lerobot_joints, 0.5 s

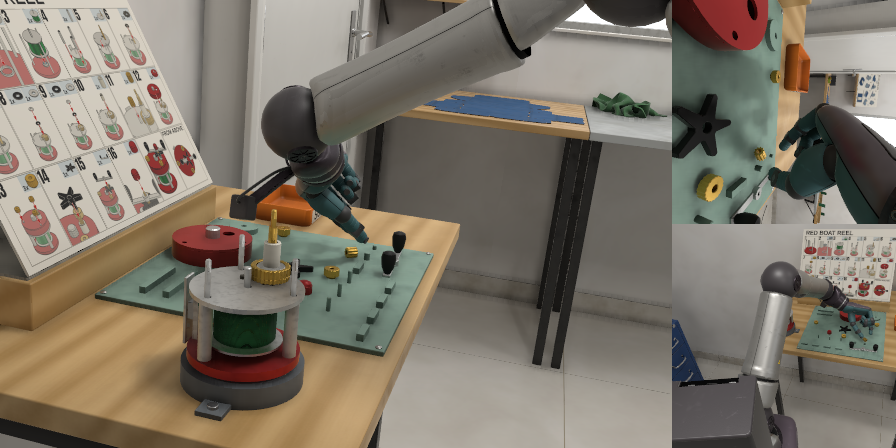R joints 24 45 -3 75 -58 69 55, 468 -397 38, -65 -24 -72, 34 -94 0, 13, tips 15 27 124, 15 67 125, 6 44 74, -10 40 66, -22 39 59. Torso joints 520. Base. Camera 588 554 339, -10 -95 -29, -99 8 8
{"j1.pos": 24.4, "j2.pos": 45.1, "j3.pos": -3.2, "j4.pos": 75.4, "j5.pos": -58.0, "j6.pos": 69.0, "j7.pos": 55.2, "grip.pos": 14, "thumb_x.pos": 14.6, "thumb_y.pos": 27.0, "thumb_z.pos": 124.3, "index_x.pos": 14.7, "index_y.pos": 67.0, "index_z.pos": 125.5, "middle_x.pos": 6.5, "middle_y.pos": 43.5, "middle_z.pos": 74.1, "ring_x.pos": -10.1, "ring_y.pos": 40.1, "ring_z.pos": 66.0, "little_x.pos": -21.6, "little_y.pos": 39.4, "little_z.pos": 59.2, "t1.pos": 520.0, "forward.pos": 0.0, "left.pos": 0.0, "turn_left.pos": 0.0}

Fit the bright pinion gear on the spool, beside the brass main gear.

{"j1.pos": 24.3, "j2.pos": 46.4, "j3.pos": -3.6, "j4.pos": 75.9, "j5.pos": -58.3, "j6.pos": 67.9, "j7.pos": 56.7, "grip.pos": 14, "thumb_x.pos": 14.6, "thumb_y.pos": 27.1, "thumb_z.pos": 124.3, "index_x.pos": 14.4, "index_y.pos": 67.2, "index_z.pos": 125.3, "middle_x.pos": 5.6, "middle_y.pos": 43.5, "middle_z.pos": 73.5, "ring_x.pos": -10.1, "ring_y.pos": 40.1, "ring_z.pos": 66.2, "little_x.pos": -21.4, "little_y.pos": 39.5, "little_z.pos": 59.2, "t1.pos": 520.0, "forward.pos": 0.0, "left.pos": 0.1, "turn_left.pos": 0.0}
